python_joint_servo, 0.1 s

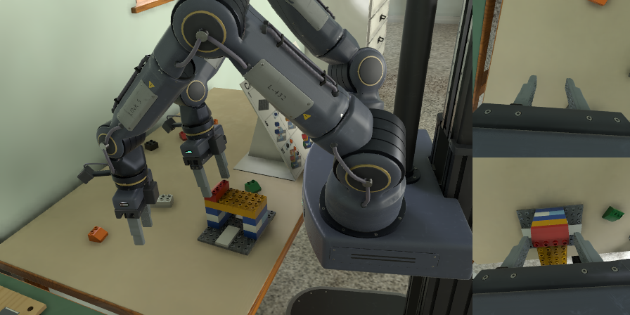R joints -29 50 7 96 -15 54 64, 375 56 114, -19 6 -98, -29 -96 0, 73. L joints -6 43 -6 95 -23 45 23, 503 199 80, 0 0 -100, 9 -100 0, 47. Torso joints 475. Base. Camera 141 846 639, 20 -85 -49, -98 -18 -7
right.servo_j([-0.515, 0.868, 0.121, 1.683, -0.265, 0.937, 1.125])
right.gripper.move(0.073)
left.servo_j([-0.100, 0.753, -0.111, 1.654, -0.395, 0.782, 0.395])
left.gripper.move(0.047)
torso.move(0.475)
base.move(0.000, 0.000, 0.000)

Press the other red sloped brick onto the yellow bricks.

right.servo_j([-0.481, 0.770, 0.115, 1.688, -0.251, 1.012, 1.102])
